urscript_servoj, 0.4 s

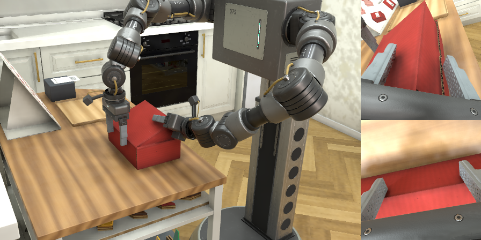R joints 97 -8 -128 56 -60 27 -18, 623 -41 68, 0 0 -100, -5 -100 0, 101. L joints 78 38 -125 105 20 16 -146, 482 30 109, 8 -97 -21, -85 4 -52, 66. Torso joints 781. Base. Camera 1123 1066 657, -51 -76 -41, -83 56 1
servoj([1.7012, -0.1347, -2.2381, 0.9767, -1.0433, 0.4767, -0.3221]) # right
rq_move(20) # right
servoj([1.3678, 0.6583, -2.1789, 1.8346, 0.3509, 0.2761, -2.5539]) # left
rq_move(101) # left
set_torso([0.781])
set_base([0.000, 0.000, 0.0000])

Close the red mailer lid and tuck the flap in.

servoj([1.7017, -0.1345, -2.2383, 0.9774, -1.0435, 0.4777, -0.3234]) # right
servoj([1.3268, 0.6485, -2.1689, 1.8022, 0.3102, 0.3146, -2.4021]) # left
rq_move(102) # left
set_base([0.000, 0.000, -0.0001])
